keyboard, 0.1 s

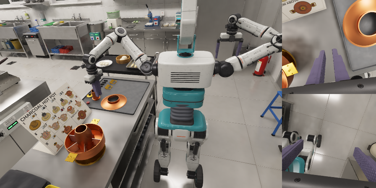R 588 530 1179, 0 100 0, 98 0 -18, 128. L -349 642 966, 0 100 0, 45 0 89, 18. Base. Camera 859, -5 57 82, 100 8 0

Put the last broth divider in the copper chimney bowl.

L> a10 f8 w26 q1
